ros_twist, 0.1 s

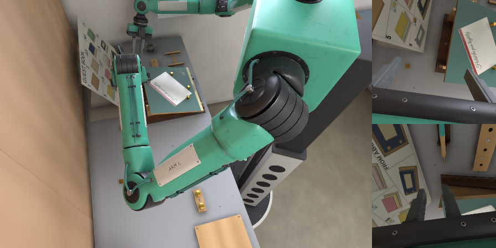R 621 -294 143, 5 48 -87, -82 -48 -31, 28. L 516 2 257, 21 -37 -91, -87 -50 0, 110. Base. Camera 178 578 1019, 10 -52 -85, -97 -26 4

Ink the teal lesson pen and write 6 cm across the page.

right_twist: {linear: {x: 0.029, y: -0.025, z: -0.067}, angular: {x: -0.23, y: 0.64, z: -0.01}}
right_gripper: {position: 0.028}
left_twist: {linear: {x: 0.000, y: 0.000, z: 0.000}, angular: {x: 0.00, y: 0.00, z: 0.00}}
left_gripper: {position: 0.110}
cmd_vel: {linear: {x: 0.000, y: 0.000}, angular: {z: 0.00}}
